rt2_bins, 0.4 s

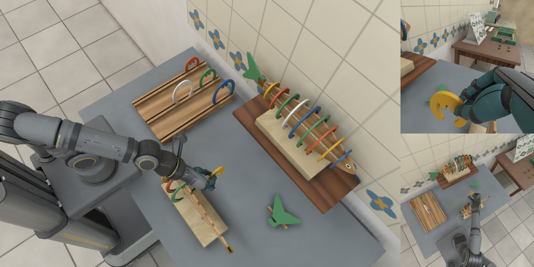R 327 -311 312, 61 1 -79, 0 -100 -1, 2, tips 13 32 105, 18 47 105, 4 48 105. Base. Camera 152 -506 1145, 25 35 -90, 80 -60 -1

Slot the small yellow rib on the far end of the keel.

0 90 67 118 128 128 128 255 128 128 128 128 128 128 128 128 128 128 128 128
